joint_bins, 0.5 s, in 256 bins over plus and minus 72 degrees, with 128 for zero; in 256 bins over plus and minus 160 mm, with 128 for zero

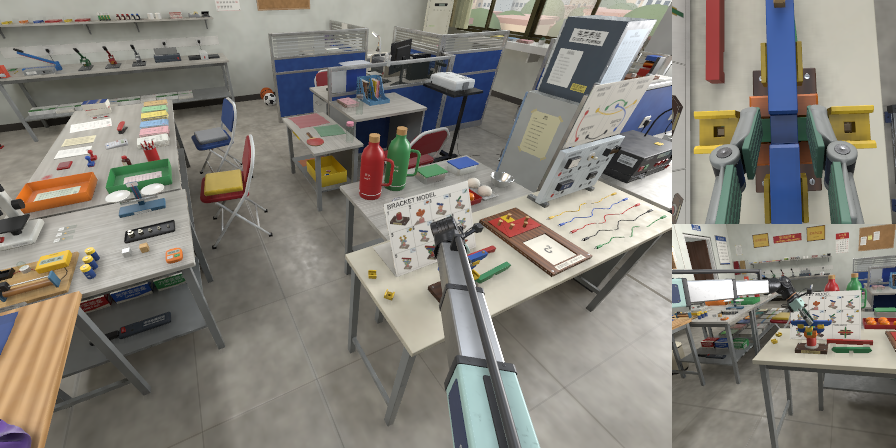R joints -15 85 160 146 -32 -67 -116, 888 106 167, 44 -38 -81, -66 -75 0, 32. Torso joints 704. Base. Camera 33 206 926, 71 32 -63, 42 -91 0

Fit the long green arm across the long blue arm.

137 135 145 146 140 123 111 102 128 128 128 128
